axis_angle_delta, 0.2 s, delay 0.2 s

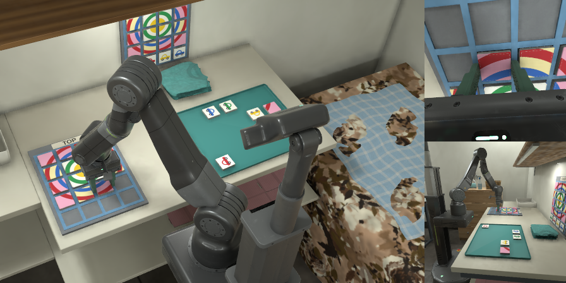R 422 209 27, 0 0 -100, 1 100 0, 50. Base. Camera -678 526 1473, 57 -37 -74, -47 -88 7

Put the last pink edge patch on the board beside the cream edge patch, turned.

position: 0.0 0.0 -0.2; rotation: 0.42 -0.91 0.01 0.1; gripper: 6.5
base: 0.0 0.0 0.0
